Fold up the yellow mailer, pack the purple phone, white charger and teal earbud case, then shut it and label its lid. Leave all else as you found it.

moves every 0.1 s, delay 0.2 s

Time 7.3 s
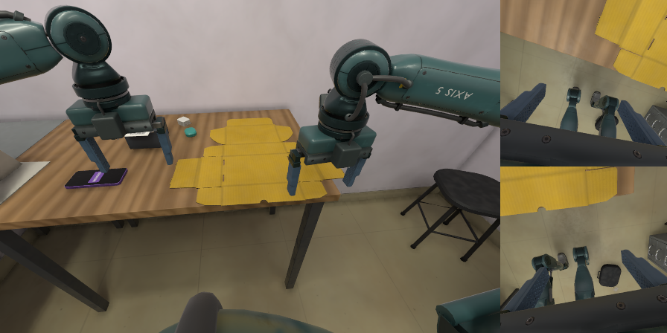C540 R535573321500600500598500519110e606530303 L443565328500600500598500521110e390521277 E488540

hold
R500497500 L500497500
R500490500e500491500 L500490500e500491500
R500482500e500482500 L500482500e500482500
R500477500e500477500 L500477500e500477500
R500477500e500477500 L500477500e500477500
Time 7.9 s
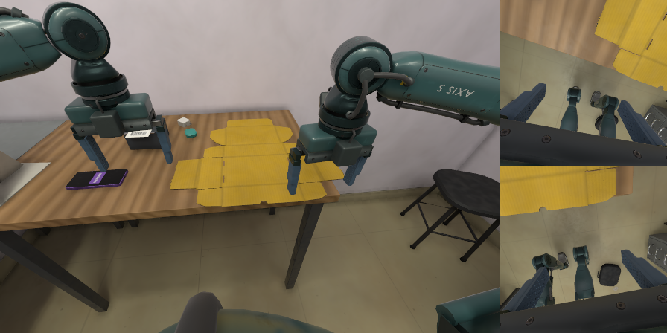C540 R535572321500600500598500519110e606531303 L443564328500600500598500521110e390522277 E488540

R500479500e500478500 L500479500e500478500
R500486500e500484500 L500486500e499484500
hold
hold
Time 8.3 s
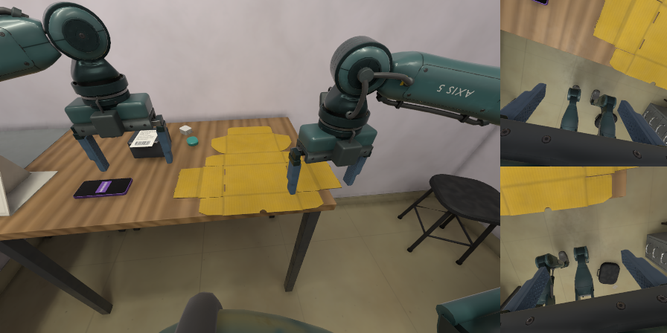C540 R535572321500600501598500519110e606531303 L443564328500600500598500521110e390522277 E488540

hold
hold
hold
E504501
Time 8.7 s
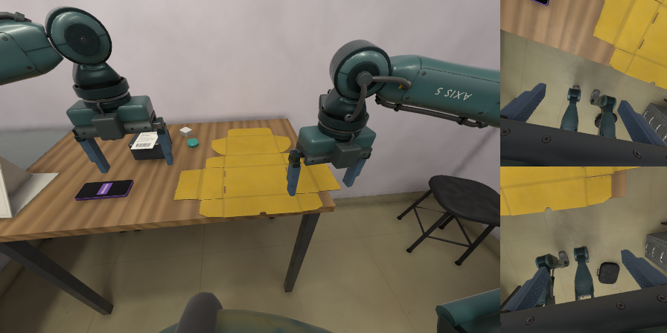C540 R535573321500600500598500519110e606530303 L443565328500600500598500521110e390521277 E488540

E520507
E539514
E549518
E539514
hold
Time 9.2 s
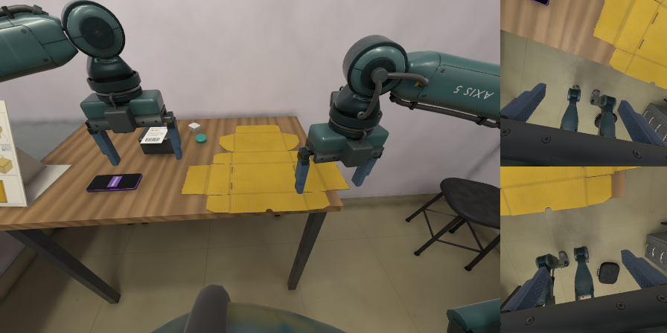C541 R541572319500600500599500513110e611530296 L450564332500600500599500514110e393521284 E492541

hold
hold
hold
hold
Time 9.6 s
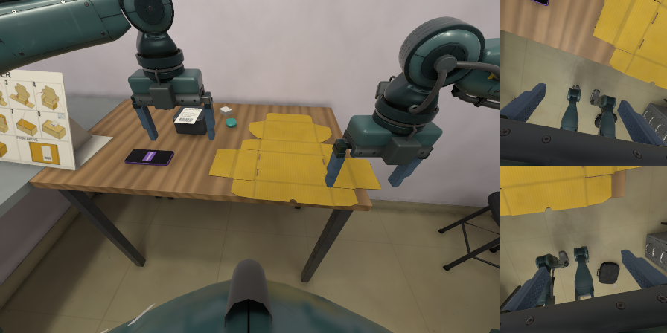C544 R553571313500600500600500500110e618529281 L464564338500600500600500501110e402520298 E500544

hold
R494509519504500500486
R489518539508499500473
R486523547509499500500
R486521546510499500472
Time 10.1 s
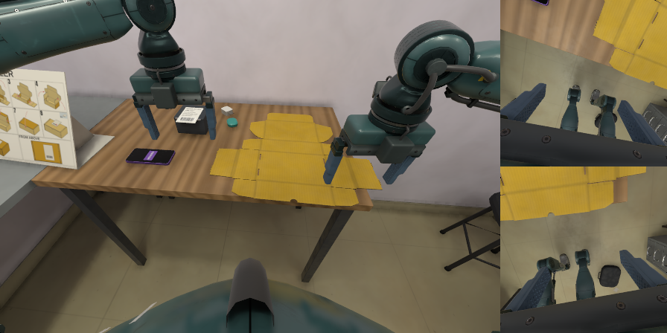C544 R551574318500600504600500499101e618529282 L464563338500600500600500501110e402520299 E500544

R486521546510499500500e484507518
R486521547510499500476e482505518
R486521548510499500500
R486521547510498501480
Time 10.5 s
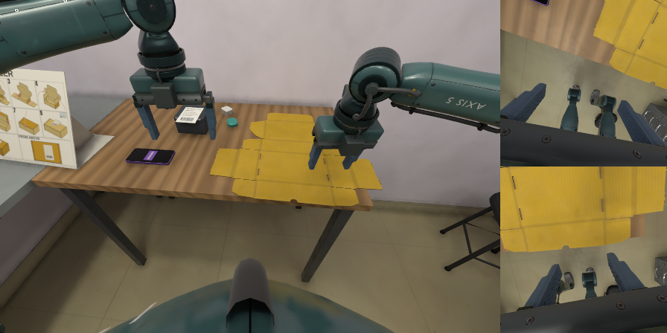C544 R546583338500599517600500501065e611532291 L464563338500600500600500501110e402520299 E500544

R486521547510499501500
R486520547511499501481
R485521547511499500500
R486521546510499500481
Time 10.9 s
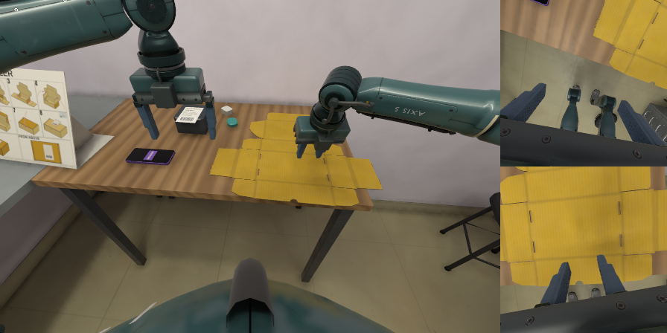C544 R540592358499595530600500502037e602536298 L464563338500600500600500501110e402520299 E500544

R486520547510499501500
R486520547511499501481
R485520547511499500500
R486518543510499500500
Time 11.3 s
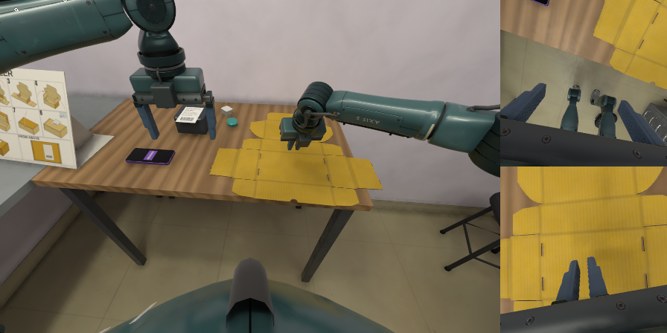C544 R534601378498590543600500503009e592542304 L464563338500600500600500501110e402520299 E500544

R491511527506499501500
R497504510
hold
hold
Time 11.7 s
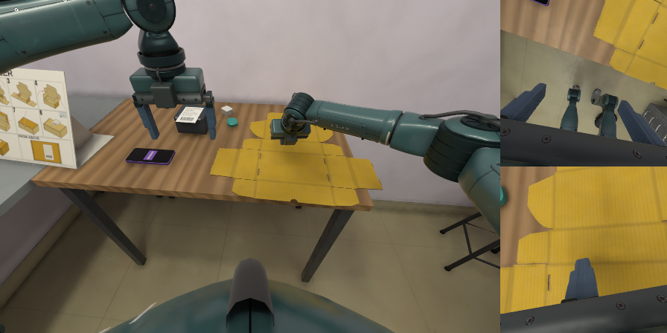C544 R530607392498585552600500504000e580548309 L464563338500600500600500501110e402519298 E500544

hold
B506496495
B515488487
R501501502500500500500 B525479478
R502502502 B532472472
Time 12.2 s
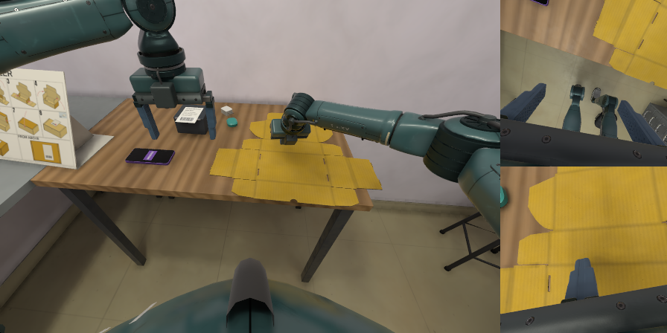C544 R530607392497585553600500504000e581548309 L464563338500600500600500501110e402520299 E500544

B536469467
B536469467
B534471470
B528477476
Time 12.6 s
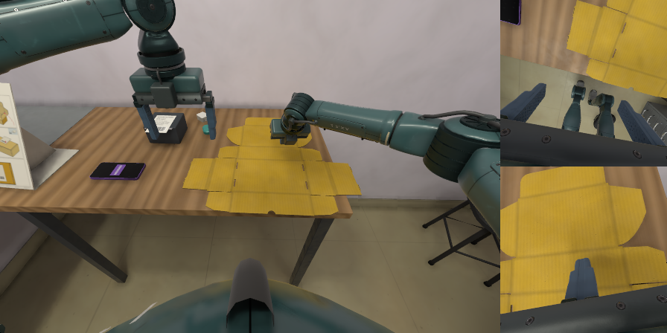C544 R530607392498585553600500504000e580548309 L464563338500600500600500501110e402520298 E500544

B519484482
R499499499 B509493491
hold
hold
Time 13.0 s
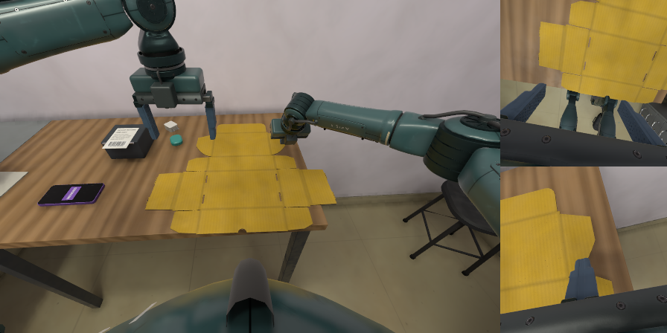C544 R530607392497585553600501504000e580548308 L464563338500600499600500501110e401519298 E500544

hold
hold
hold
hold
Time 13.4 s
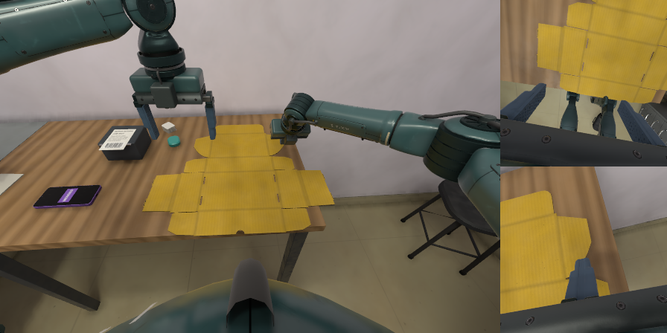C544 R530607392497585553600500504000e580548309 L464563338500600500600500501110e402520299 E500544

hold
L500500501
L501501503501501500500
L501502507503503499500
L502503511505505499500
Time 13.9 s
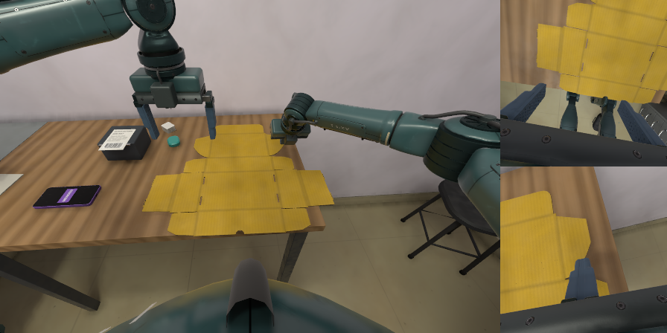C544 R530607392497585553600500504000e580548309 L464563338500600500600500501110e402520299 E500544

L503504515507507498500
L504505519509509498500
L504506523510511499500
L504506528512513500500
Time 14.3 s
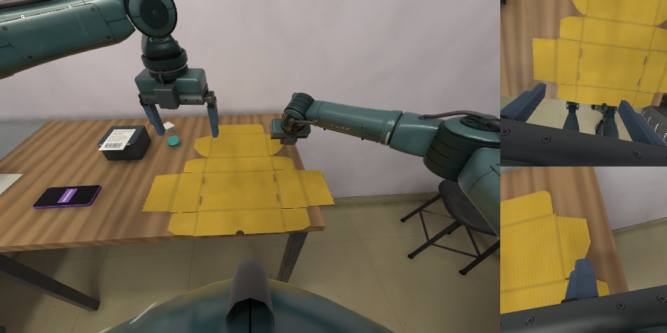C544 R530607392497585553600500504000e580548309 L465565343502600508600498492110e402521299 E500544

L505505531515515500500
L505504534517517501500
L505502537518519502500
L505501539520521504500
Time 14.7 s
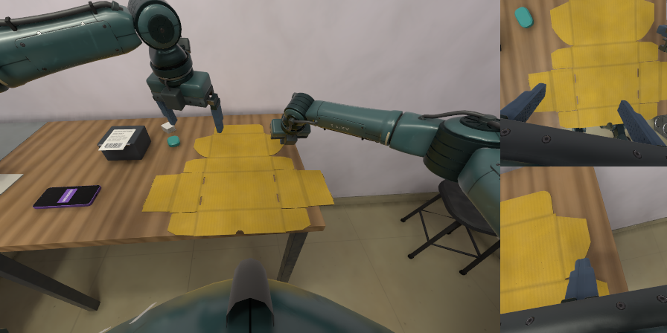C544 R530607392497585553600500504000e580548309 L467567356506596526596502472110e402523300 E500544

L505499540522522507500
L506496541525524510500e500511502
L507493540526526512500e499515502
L508491539528528516500e500513502
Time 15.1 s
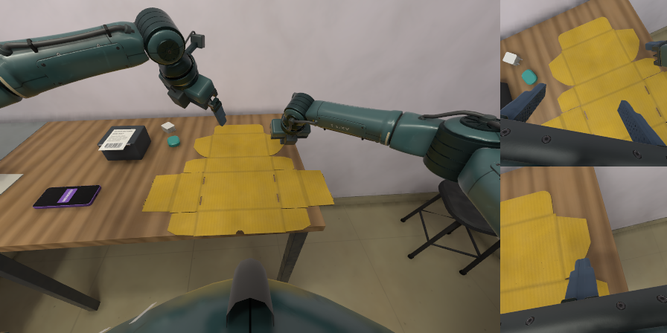C544 R530607392497585553600500504000e580548309 L469567373511585551582522446110e403527301 E500544

L509489537529529519500e499513501
L511487533530529523500e501514502
L513486530532530526500e501516502
L516486524533530529500e500516501
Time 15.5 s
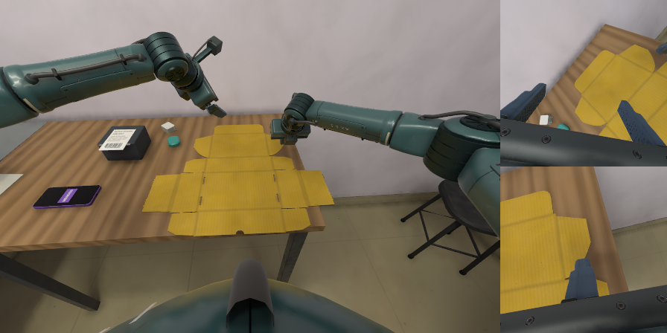C544 R530607392497585553600500504000e580548309 L473563389519563576545563436110e403532302 E500544

L518486518535529533500e500516501
Re500500500 L522487511538529536500e501516501
Re500499500 L524488505539528538500e500515500
L525489499540527539500e501515500
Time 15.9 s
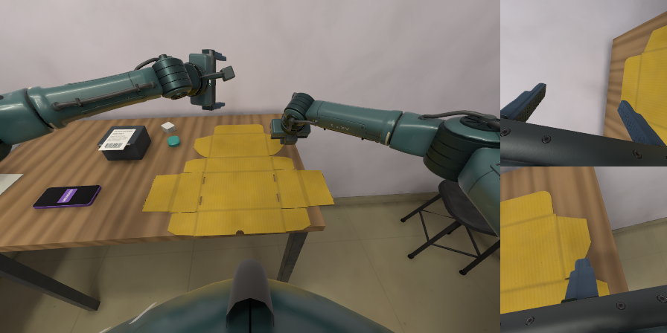C544 R530607392497585553600500504000e580548309 L480557398534533588485594470110e403539303 E500544

L525489493539525539500e502511501
L524491488538522537500e499506499
L523496485537521536500
L522502483535521536500
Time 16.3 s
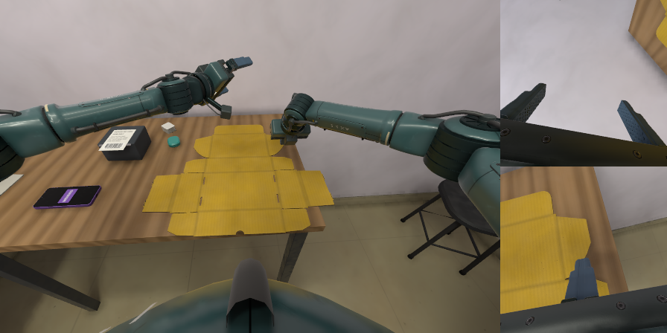C544 R530607392498585553600500504000e580548309 L491553397556509582436567536110e404544303 E500544

L520509481534521536500
L517519480532520537500
L512528481530519537500
L507533482529520538500e501502500
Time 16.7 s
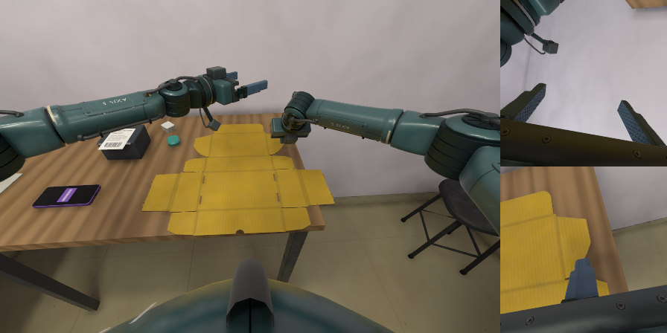C544 R530606392497585553600500504000e580547309 L500555390576507565435500576110e404544303 E500544

L500538484527520538500e501504500
L493542488526519538500e500500500
L487545491524518538500e500501500
L481543495521517537500e500500500
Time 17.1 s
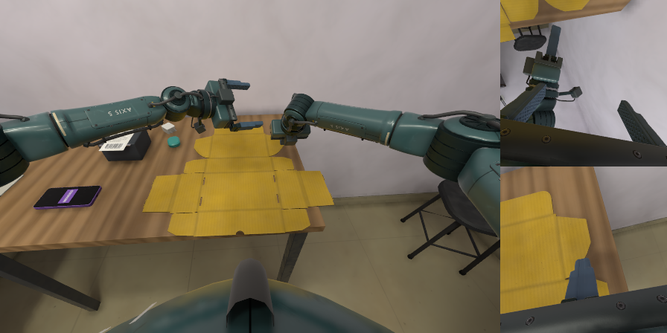C544 R530608392497585553600500504000e580548309 L502571382583529548477439576110e404546303 E500544

L475541498519517537500e501500500
L470540501517516536500e501501500
L467536504516514535500e501499501
L464532506514513533500e500501500
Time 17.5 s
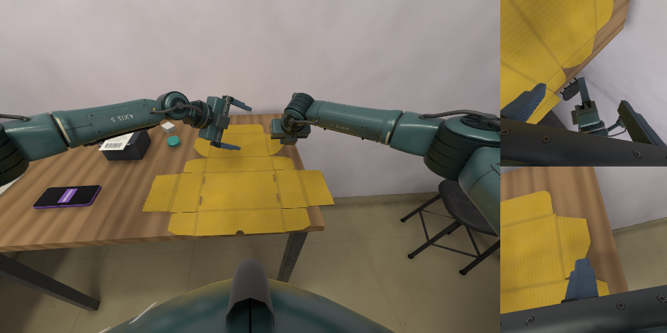C544 R530607392497585553600500504000e580548309 L493589380570559541535422552110e404546303 E500544

L462526507512512532500e501500501
L462521508510511530500e501500500
L463518508509510528500e501499501
L465513508507508526500e502499502
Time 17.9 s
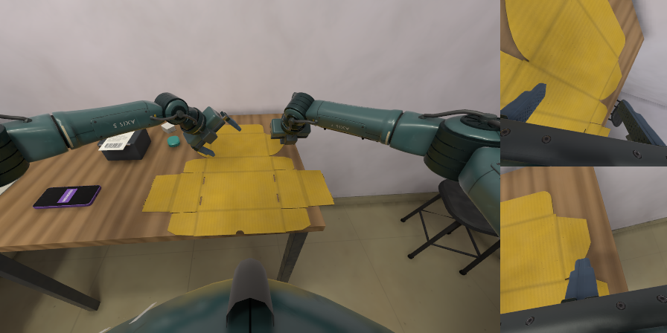C544 R530607392497585553600500504000e580548309 L477601383544578544577442527110e404546303 E500544

L466509508506506524500e501499501
L469505508505506521500e501499501
L472504507504505518500e501500501
L476503506503504516500e501501500
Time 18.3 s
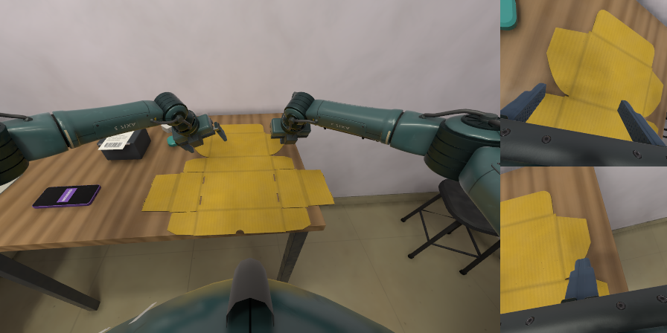C544 R530606392497585553600500504000e580547309 L462606386518585549595472512110e405545303 E500544

L481501505503503513500e501502500
L485500504502502511500e501502500
L489500503502501508500
L493499502501501505500
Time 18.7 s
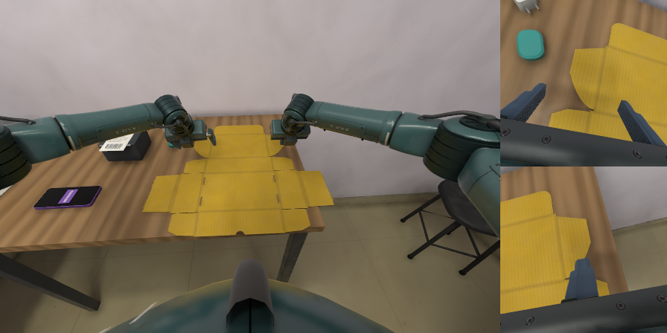C544 R530608392497585553600500504000e580548309 L452608389502585552600494505110e405547303 E500544

hold
hold
hold
L500500500500500500460
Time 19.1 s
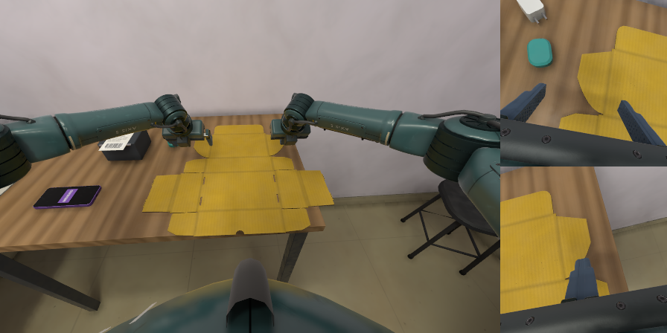C544 R530607392497585553600500504000e580548309 L450607389498585553600500504110e405546303 E500544

L500500500500500500460
L500500500500500500460
L500500500500500500460
L500500500500500500460
L500500500500500500460
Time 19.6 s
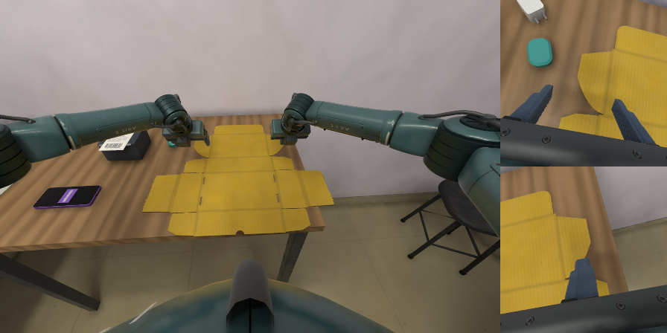C544 R530607392497585553600500504000e580548309 L450607389497585553600500504086e405546303 E500544

L500500500500500500460
L500500500500500500460
L500500500500500500460
L500500500500500500460
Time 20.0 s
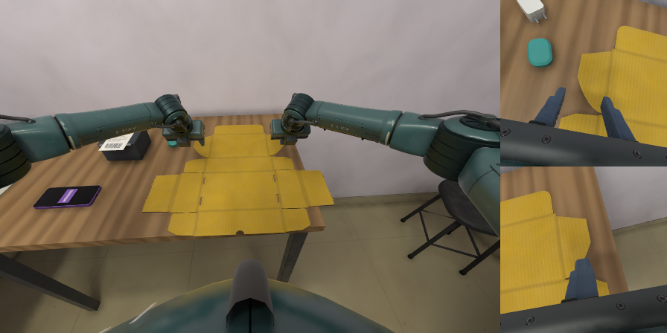C544 R530607392497585553600500504000e580548309 L450607389497585553600500504050e405546303 E500544

L500500500500500500463
hold
hold
hold
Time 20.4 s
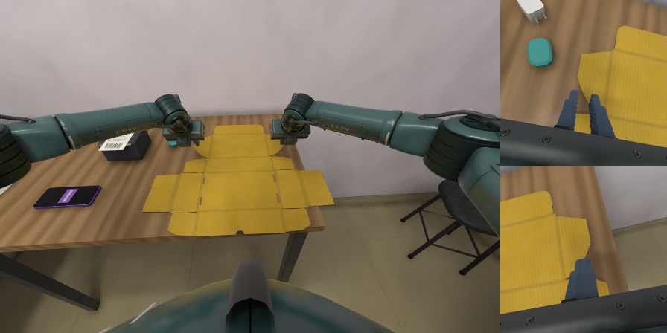C544 R530607392497585553600500504000e580548309 L450607389497585553600500504014e405546303 E500544

hold
hold
R501504500 L500504499
R504518500 L498518498
R507531499 L497531496500500499500
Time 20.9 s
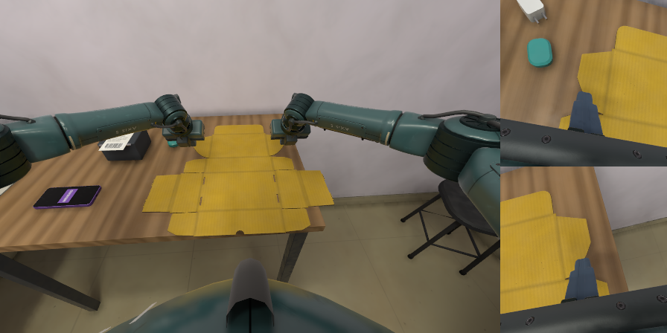C544 R530607392497585553600500504000e580548309 L450607389497585553600500504000e405546303 E500544

R505530496 L498531494
R503521491 L499522491
R501510486 L501510486501500500500
R502507480 L501506480
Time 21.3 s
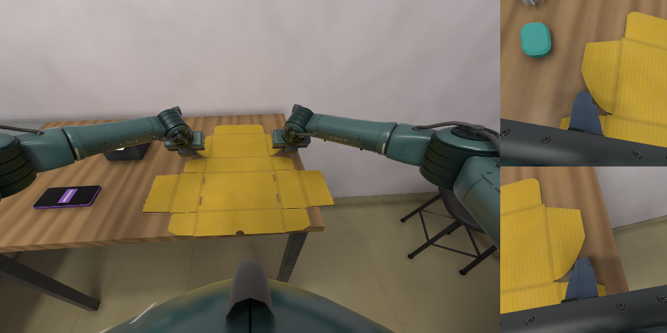C544 R532617391498585553600500504000e581552308 L449617387498585553600500504000e405551302 E500544

R502507473 L501506473
R502505470 L501504471
R501499476 L500497477
R500490482497501500510 L502488484496499500510
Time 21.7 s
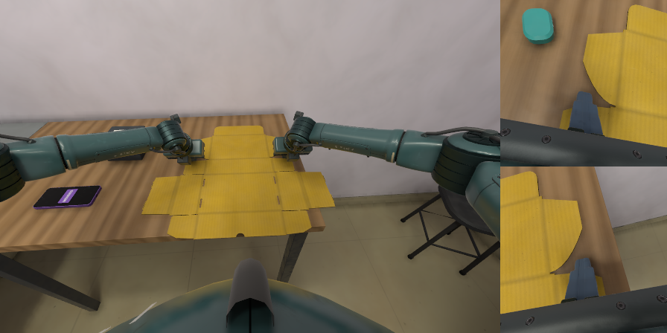C544 R532618385497583555600500504000e586553306 L449619381498583556600499504000e400552300 E500544

R497477476498506504507 L508476482495495498507
R494472464498513508512 L516473473493489495514
R491481455499520513500 L526481468490483492500
R488492452499525516515 L534491469487478490516
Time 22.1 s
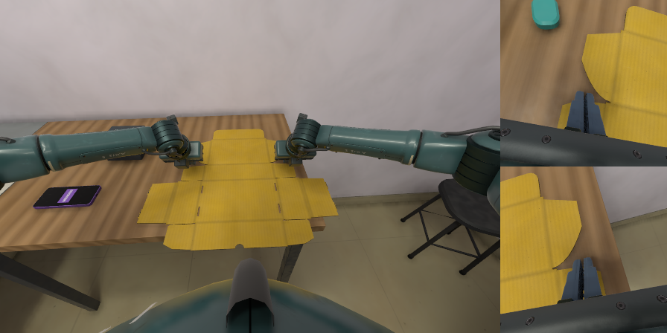C544 R532613376497584554600502501004e592550303 L451614373498586552600498507007e397549297 E500544

R487498451499527518500 L537496469486476489500
R486498451499527518523 L538496469486476489509
R486497451499527518500 L537496469486476489500
R485497451499528518515 L538496470485476489509
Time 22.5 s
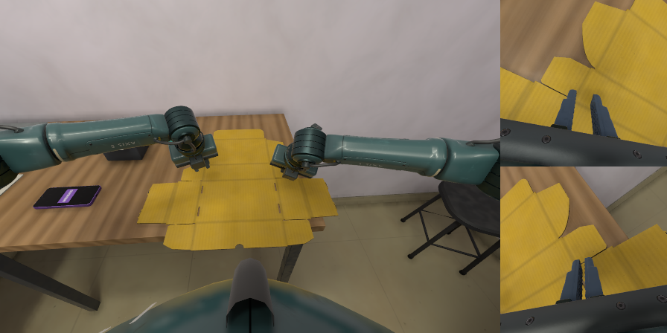C544 R527608356497584554592524468011e597552300 L464608359497593536592489538023e402548301 E500544

R486498452499528518500 L538496470485476489500
R486498452499527518508 L539496470486476489510
R486498452499527517500 L539496470486476489500
R486497451499527518507e479519504 L535495473488478490500
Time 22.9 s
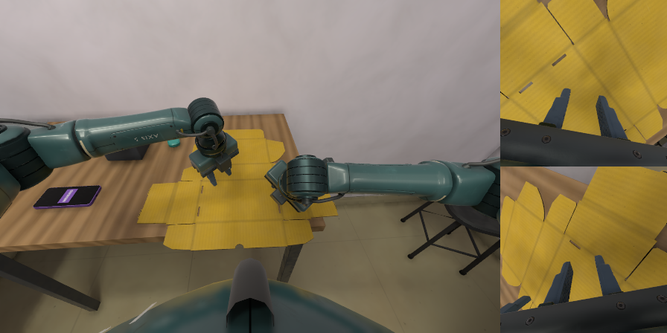C544 R521607335497583555562545436035e597560298 L480606346503599515570487570041e411550306 E500544

R486497452499527518500e475508510 L521497484493487494500e508501503
R488498457499525516500e472502513 L507499495497496498500e504498501
R493499474499516509500e481500509
R498500491499506503500
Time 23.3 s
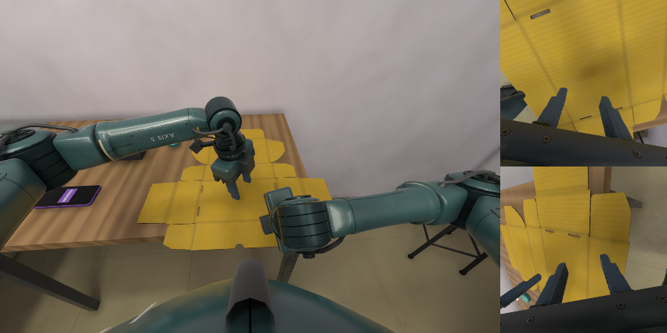C544 R515605314497583556520556419050e589567300 L494604336514599501546492589050e417553308 E500544

L500500500
hold
R499503501501500500500 L500503500
R498513501505500500500e496495504 L501515500
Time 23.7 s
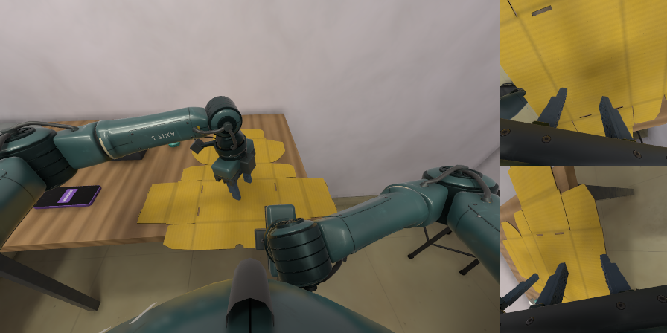C544 R513605307498583556504556417050e584568302 L494604336514599501545493589050e417552308 E500544

R497523500508500500500e492491508 L502526501
R497527501510500501500e486490509 L502528501
R497527502510500501500e483492509 L502525500
R498522509508500500500e485490508 L501521500
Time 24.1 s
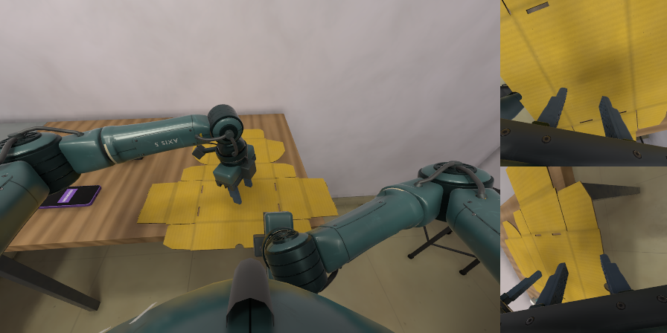C544 R512610308498579561503561421050e582566304 L495610336514599501546493589050e417555307 E500544

R498516515505500500500e490487507 L500518500
R499502515e493479507 L500509501
R500491512500500500492e496475507
R500484509e501478505
